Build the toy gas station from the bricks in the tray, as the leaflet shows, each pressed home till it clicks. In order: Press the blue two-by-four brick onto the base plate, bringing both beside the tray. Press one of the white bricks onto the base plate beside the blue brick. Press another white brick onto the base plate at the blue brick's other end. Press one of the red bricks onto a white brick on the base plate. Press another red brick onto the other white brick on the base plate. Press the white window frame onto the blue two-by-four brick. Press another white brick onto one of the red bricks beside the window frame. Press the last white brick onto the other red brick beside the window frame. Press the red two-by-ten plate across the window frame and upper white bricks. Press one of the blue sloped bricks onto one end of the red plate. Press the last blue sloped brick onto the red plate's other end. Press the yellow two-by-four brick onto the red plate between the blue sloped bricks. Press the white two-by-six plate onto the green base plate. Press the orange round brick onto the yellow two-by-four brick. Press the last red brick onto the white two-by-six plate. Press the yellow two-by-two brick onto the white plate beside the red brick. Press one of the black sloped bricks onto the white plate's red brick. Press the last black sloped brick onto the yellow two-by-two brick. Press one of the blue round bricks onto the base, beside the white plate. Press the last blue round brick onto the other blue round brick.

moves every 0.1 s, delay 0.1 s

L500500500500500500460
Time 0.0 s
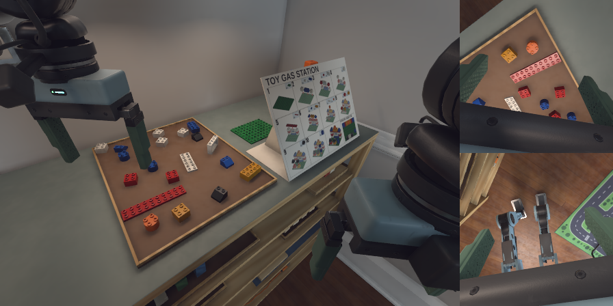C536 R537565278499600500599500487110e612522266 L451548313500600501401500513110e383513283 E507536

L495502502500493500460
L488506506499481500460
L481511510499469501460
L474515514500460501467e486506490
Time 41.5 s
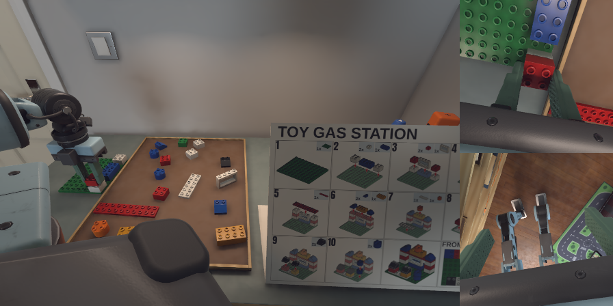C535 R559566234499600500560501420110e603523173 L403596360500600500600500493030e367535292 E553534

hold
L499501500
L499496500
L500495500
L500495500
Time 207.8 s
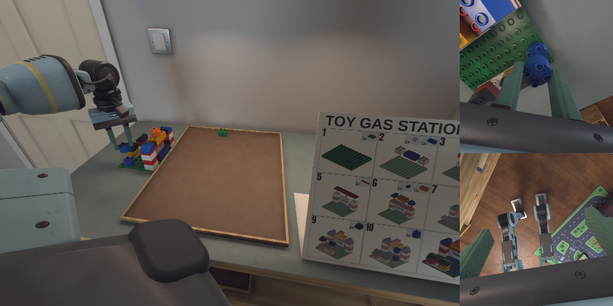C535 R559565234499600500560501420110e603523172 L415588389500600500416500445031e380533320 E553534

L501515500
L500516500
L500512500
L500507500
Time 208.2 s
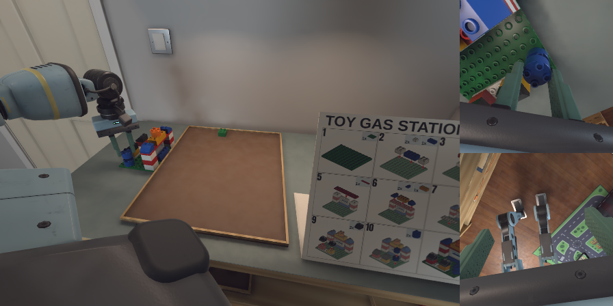C535 R559565234499600500560501420110e603523172 L415594389500600500417500445031e381534320 E553534

L500504500
hold
L501502498
hold
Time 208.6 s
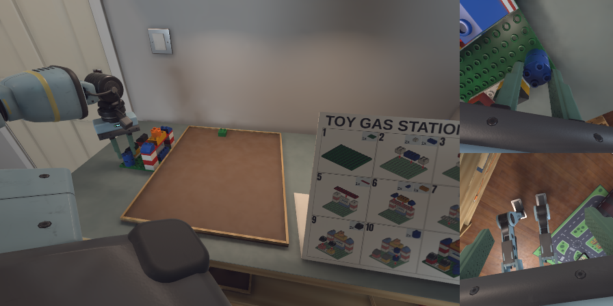C535 R559565234499600500560501420110e603523172 L415595388500600500417500445031e380534320 E553534

L499502499
L497503501
L499504503
L501505503
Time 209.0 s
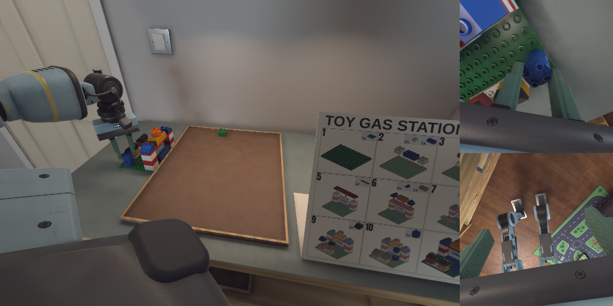C535 R559565234499600500560501420110e603523173 L415595389501600500417500445031e380534320 E553534

L501509502
L500512500
L500507500
L500503500
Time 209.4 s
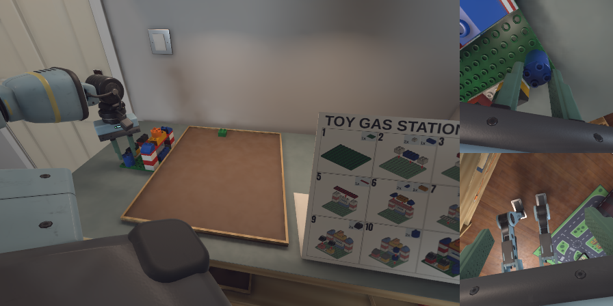C535 R559565234499600500560501420110e603523173 L415596389500600500417500445031e381534320 E553534

L500502500
hold
hold
L500500500
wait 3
L500500500500500500510
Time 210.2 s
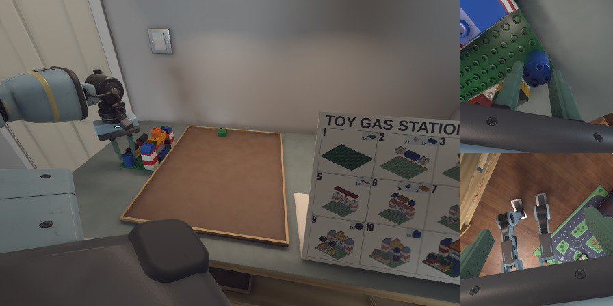C535 R559565234499600500560501420110e603523172 L415596388500600500417500445031e381534320 E553534

hold
hold
hold
L500496500
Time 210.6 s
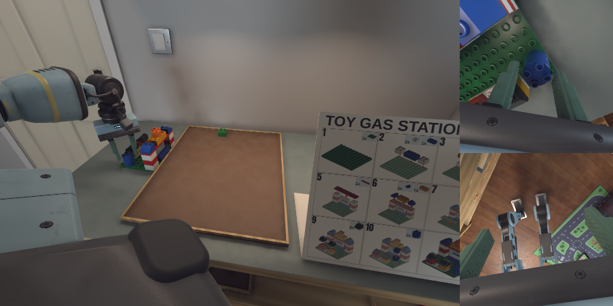C535 R559565234499600500560501420110e603523172 L415596388500600500417500445041e381534320 E553534

L501488500
L503477500
L510467499
L518462497
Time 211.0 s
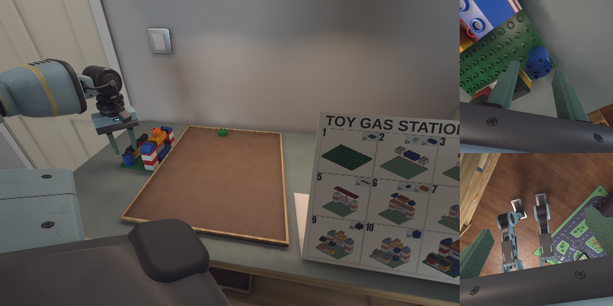C535 R559565234499600500560500420110e603523172 L417586388500600500417501445041e381532320 E553534

L526461496e507502510
L529462495
L531465495e512497514
L528469495499500500540e513488512
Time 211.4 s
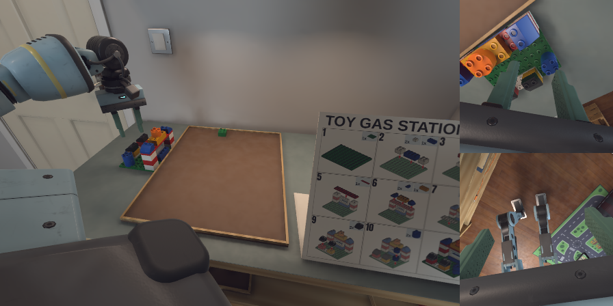C535 R559565234499600500560500420110e603523172 L428570386500600501417501445041e385532325 E553534

L523475496499500500540e512488510
L516483497500500500540e508493507
L508493499500500500528e504497503
hold
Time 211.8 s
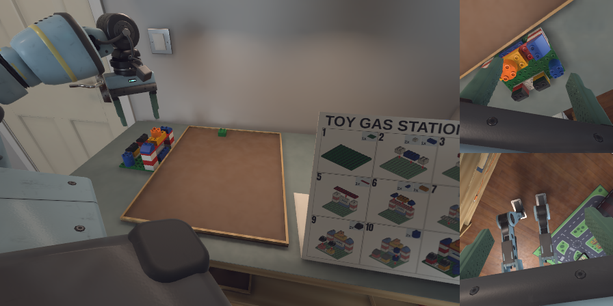C535 R559565234499600500560501420110e603523172 L436562385500600500416500445090e388528328 E553534

L500500500
hold
hold
hold
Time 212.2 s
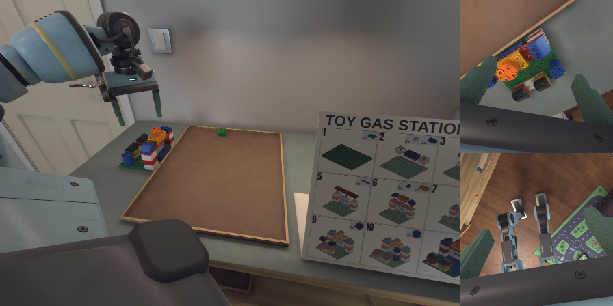C535 R559565234499600500560501420110e603523172 L436562385500600500416500445090e388528328 E553534

hold
hold
hold
hold
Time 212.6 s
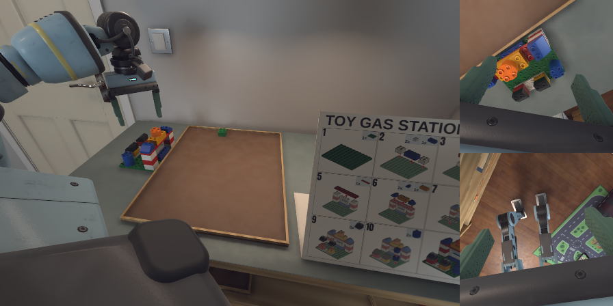C535 R559565234499600500560501420110e603523172 L436562385500600500416500445090e388528328 E553534

hold
hold
hold
hold
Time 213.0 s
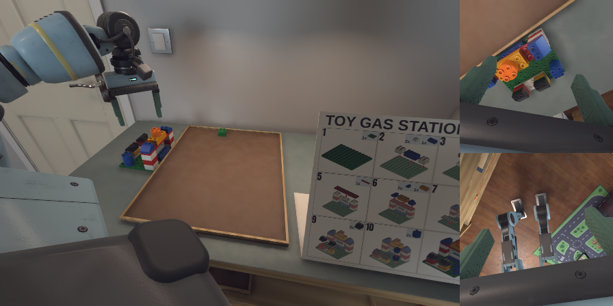C535 R559565234499600500560501420110e603523172 L436562385500600500416500445090e388528328 E553534

done
